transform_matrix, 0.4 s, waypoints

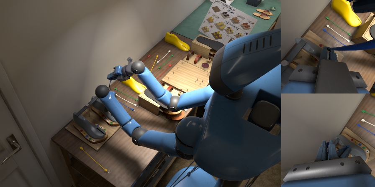R 721 -3 1118, 76 22 -62, -43 -55 -72, 11. L 702 38 979, 24 -48 -85, -89 -46 1, 11. Base. Camera -121 832 2285, 40 -54 -75, -80 -60 0
right matrix: 0.492 -0.429 0.757 0.721 -0.809 -0.547 0.216 -0.003 0.321 -0.719 -0.617 1.118; gripper: 0.011
left matrix: 0.392 -0.888 0.240 0.702 -0.749 -0.459 -0.477 0.038 0.534 0.007 -0.845 0.979; gripper: 0.011
base: 0.000 0.000 0.000

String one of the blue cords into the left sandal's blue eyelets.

right matrix: 0.374 -0.729 0.573 0.722 -0.924 -0.235 0.303 -0.013 -0.086 -0.642 -0.762 1.048; gripper: 0.000
left matrix: 0.112 -0.930 0.350 0.705 -0.872 -0.261 -0.414 0.038 0.477 -0.259 -0.840 1.002; gripper: 0.000
